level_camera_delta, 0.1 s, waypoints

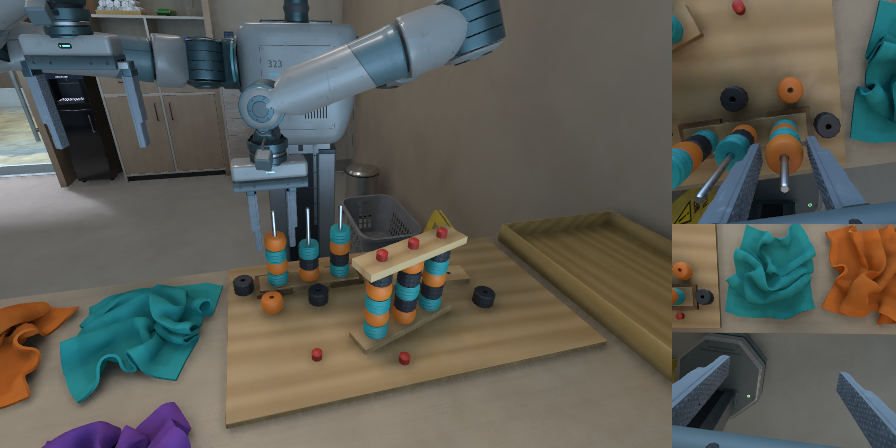R -413 183 628, 0 100 0, -99 0 -11, 128. L -113 369 596, 0 100 0, -97 0 -25, 53. Base. Camera 495, 1 48 87, 100 -2 0

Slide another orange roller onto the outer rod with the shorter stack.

R500500500500500500500 L500499500500500500503 B500500500
